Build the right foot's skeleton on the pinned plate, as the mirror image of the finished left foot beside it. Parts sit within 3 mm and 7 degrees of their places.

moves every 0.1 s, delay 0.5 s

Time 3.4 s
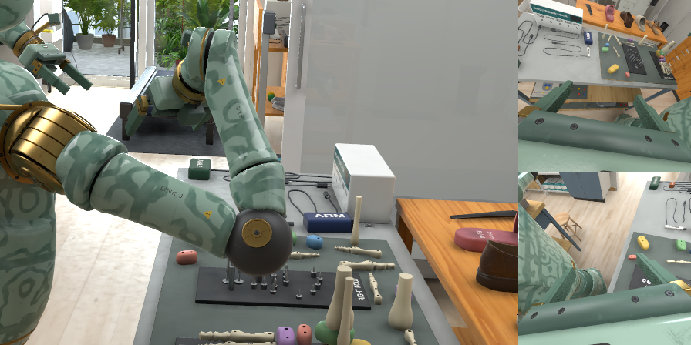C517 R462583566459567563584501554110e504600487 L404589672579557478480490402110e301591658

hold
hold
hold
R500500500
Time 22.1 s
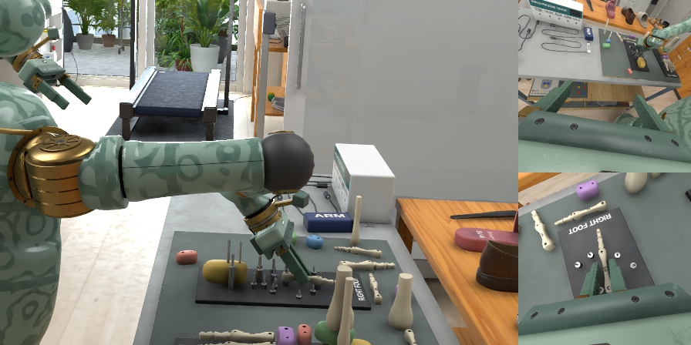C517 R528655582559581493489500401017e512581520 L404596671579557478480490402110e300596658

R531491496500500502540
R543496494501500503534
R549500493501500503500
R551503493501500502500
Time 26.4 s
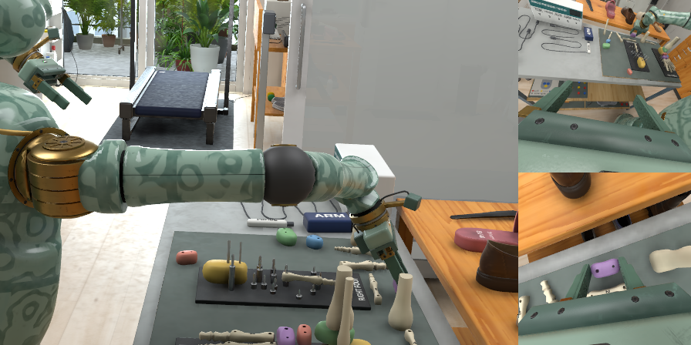C517 R573651579551586495491500400050e513585519 L404596671579557478480490402110e300597658

R443497511
R444499511500499500500
R447500510e498492517
R451501509499499501500e497491520
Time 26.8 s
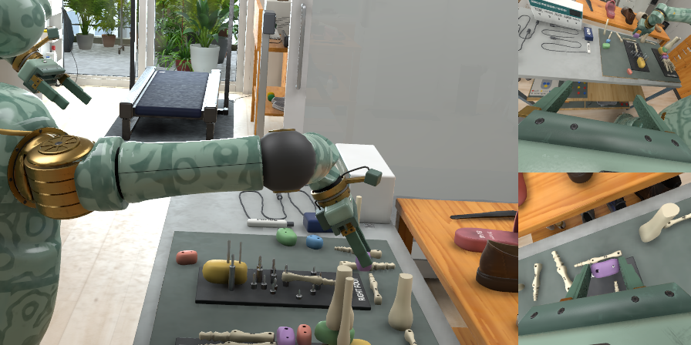C517 R553642582552586497493500400050e512578514 L403596671579557478480490402110e300597658

R461502507
R472502505
R486502503
R496500501
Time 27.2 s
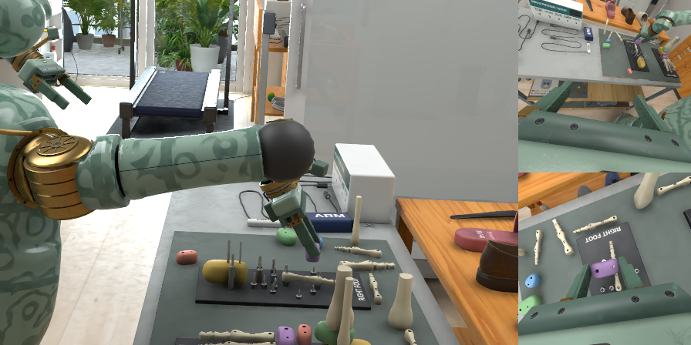C517 R530641586552585498494501400050e512575517 L403596671579557478480490402110e300597658

hold
hold
R499502500501499499504
R500504501
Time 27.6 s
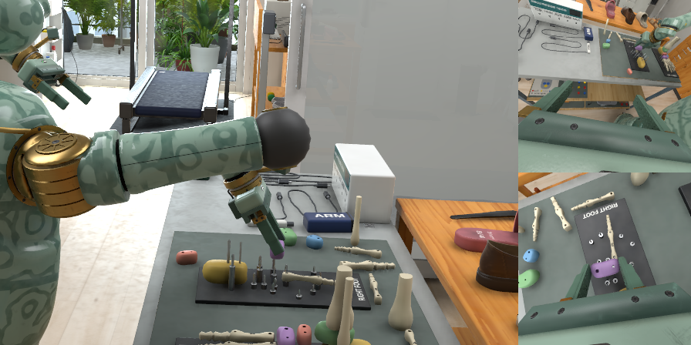C517 R515642588551586497495500400050e511572523 L403596671579557478480490403110e300596658

R500508500
R500510500
R500511500
R500510499
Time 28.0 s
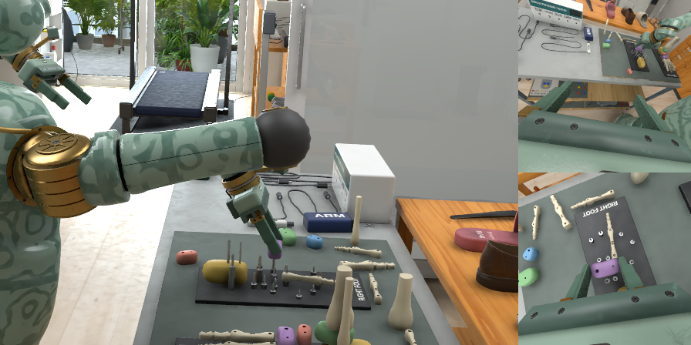C517 R515642588551586497495500400050e511572524 L403596671579557478480490402110e300596658

R500510500
R500510500
R499508500
R499506500
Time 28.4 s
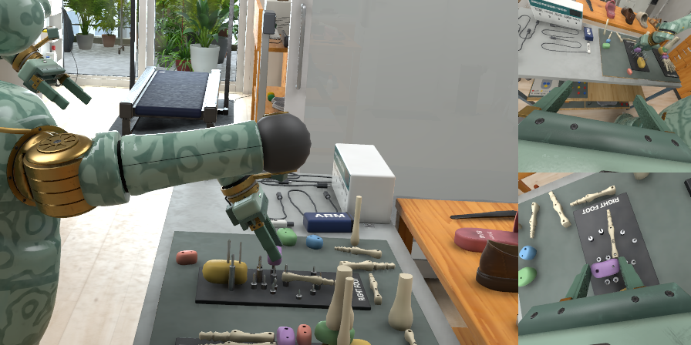C517 R515645588552586498496500400050e511574524 L403596671579557478480490402110e300596658

hold
hold
hold
R500503499500499501510
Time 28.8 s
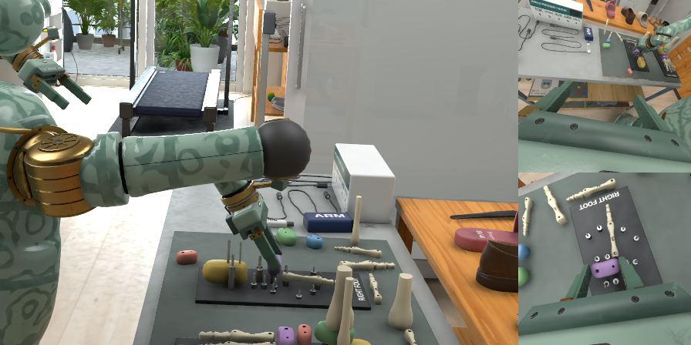C517 R515650588552586498496500400050e511577525 L403596671579557478480490402110e300596658

R500503499500499501506
R500502500500500500500
hold
R499494499
R500485499
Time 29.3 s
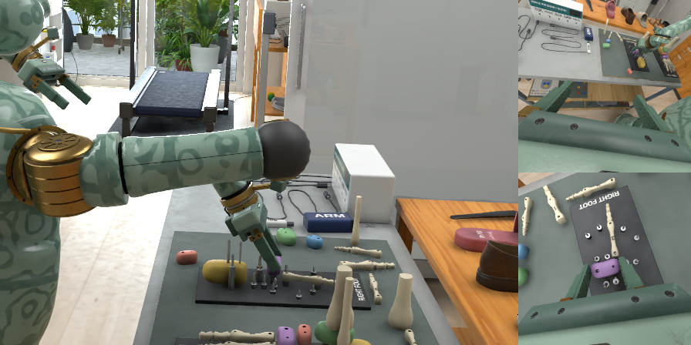C517 R515650588552585498496501400050e511577526 L403596671579557478480490402110e300596658

R501481501
R504483502500499500500
R514489507500497499484
R528494513500494499500
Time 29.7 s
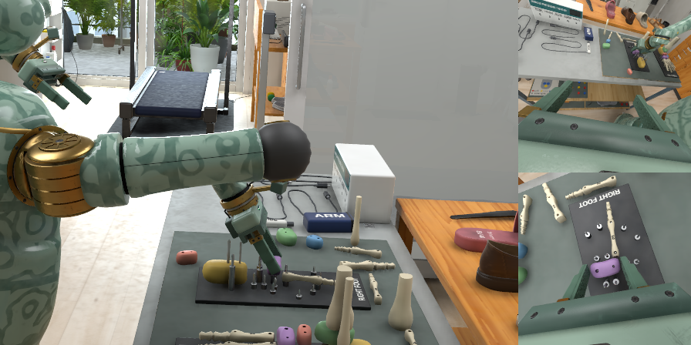C517 R515651588552585498496500400056e511578526 L403596671579557478480490402110e300596658

R540498519500492498500
R547500522500491497500
R549503523500490497500
R550505523501489497500
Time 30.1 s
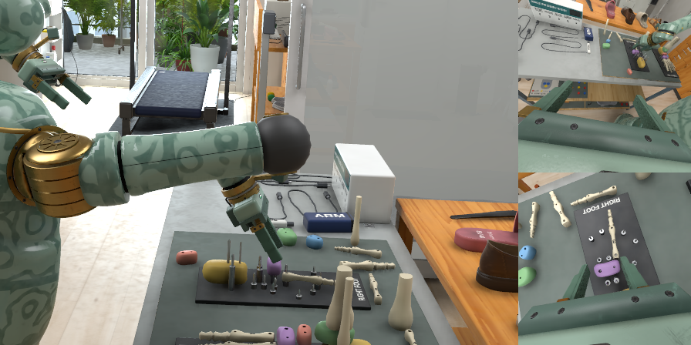C517 R515645589552585499497500400056e511574524 L403596671579557478480490402110e300596658

R549507523501490496500
R545509521501491496500
R536510518501492497500
R524512511501494498500
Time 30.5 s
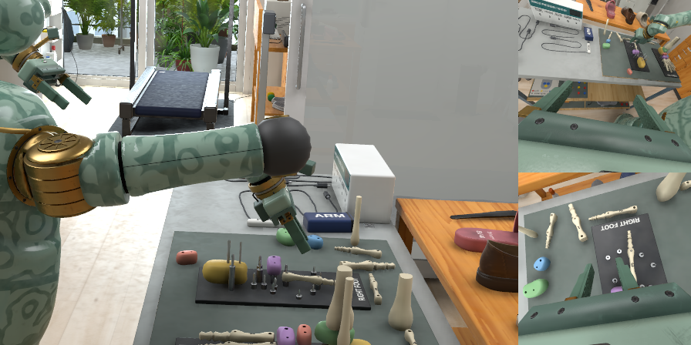C517 R531644597554584504507500400040e511576525 L403596671579557478480490402110e300596658

R513509506
R505505502
hold
hold
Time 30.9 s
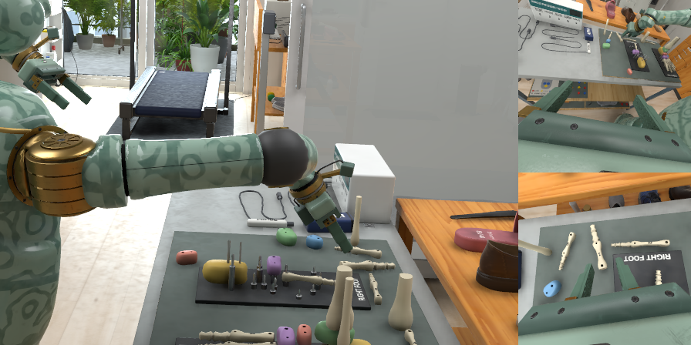C517 R551647607556582512521500402040e511582531 L403596671579557478480490402110e300596658

hold
R499504500500499500500
R499509501e500501503
R500515500
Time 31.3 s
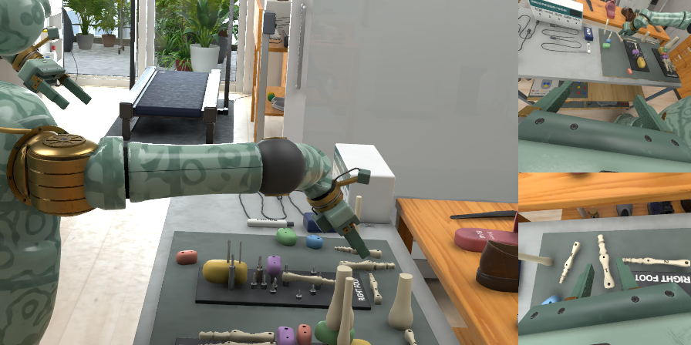C517 R558651611557581515526500403040e510586534 L403596671579557478480490402110e300596658

R500518500
R500514500
R499507499
hold
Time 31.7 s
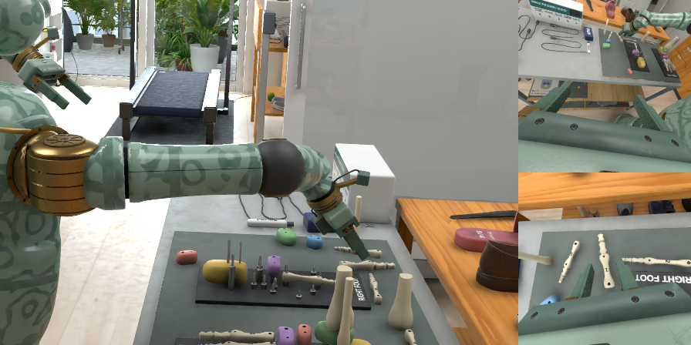C517 R557652611557581516527500404040e510586534 L403596671579557478480490402110e300596658

hold
R500500500
R500500500500500500460
hold
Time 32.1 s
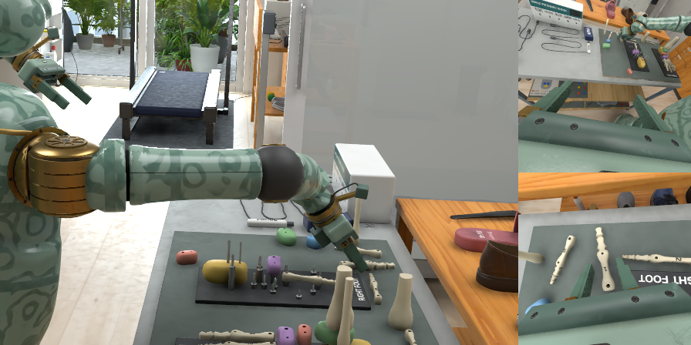C517 R557659611556581516527500404040e510589535 L404596671579557478480490402110e300596658

hold
hold
hold
hold
R498488499
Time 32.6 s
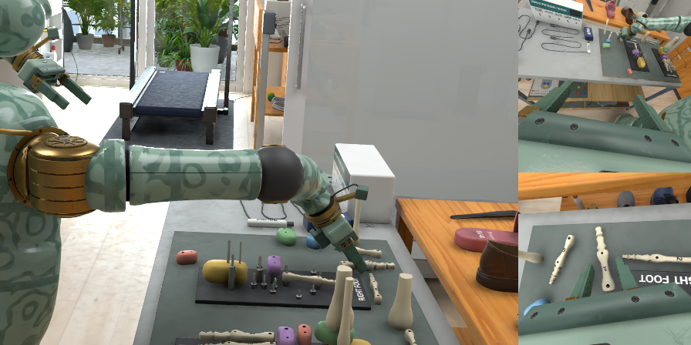C517 R557659611556581516527500404026e510590535 L403596671579557478480490402110e300596658

R495476497
R485469492500502500500
R474470486500503500500
R463478479500504500500
R456489475499505500500
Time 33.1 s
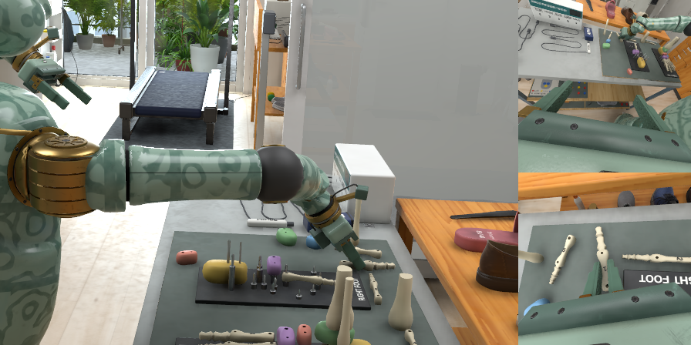C517 R557659611556581516527500404011e510590535 L403596671579557478480490402110e300596658

R455498474499506501500
R458502477500505501500
R468504482500504500500
R478505487499503500500
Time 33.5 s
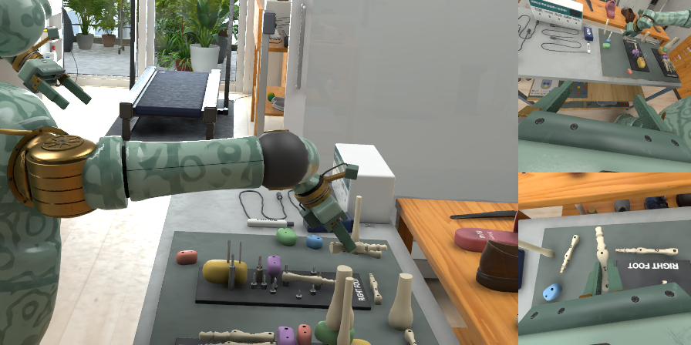C517 R550646607557581515524500403011e511582530 L403596671579557478480490403110e300596658

R488503493
hold
hold
hold
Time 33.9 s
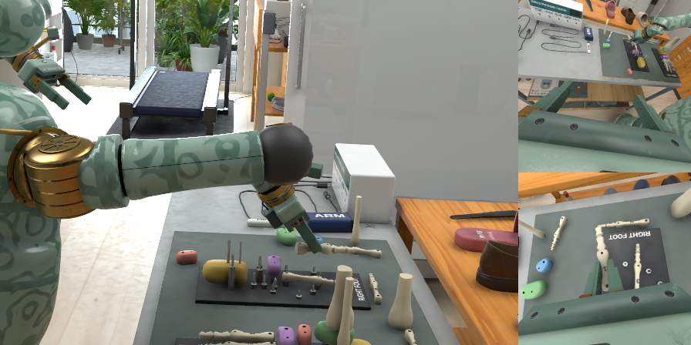C517 R532645596558581511518501402011e512578522 L403596671579557478480490403110e300596658

R499502500500501500504
R499504501e499498506
R499507501500501500500
R499510500
R500514499
